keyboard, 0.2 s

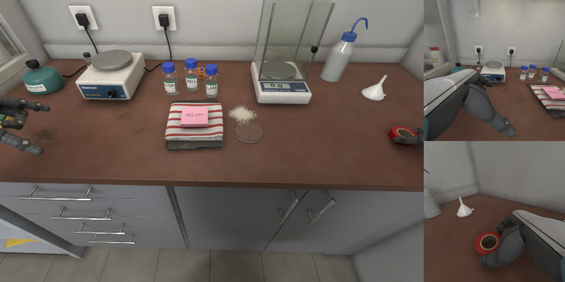R 541 392 379, -31 70 64, 90 1 43, 37, tips 15 10 125, 15 80 125, 6 44 70. L -338 267 281, 63 71 31, 34 10 -93, 70, tips 15 11 123, 15 -104 124, 6 -43 74. Camera 1309, 0 74 67, 100 0 0

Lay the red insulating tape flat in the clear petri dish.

R> x15 middle 0 0 -2 L> x1
